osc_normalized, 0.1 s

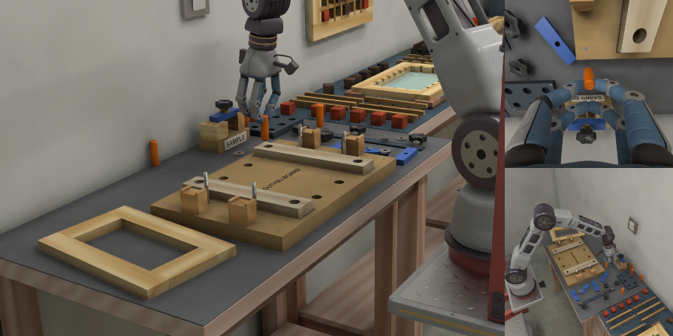R 894 -145 59, 14 0 -99, -1 100 0, 10, tips 18 -12 146, 18 14 146, -18 5 143, -18 -5 142. Base. Camera -60 1215 531, 55 -77 -34, -82 -57 -5

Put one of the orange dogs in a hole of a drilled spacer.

[-0.071, 0.093, 0.056, 0.000, 0.000, 0.000, 1.00, 0.000, 0.000, 0.000, 0.000, 0.000, 0.000, 0.000, 0.000, 0.000, 0.000, 0.000, 0.000, 0.000, 0.000, 0.000]
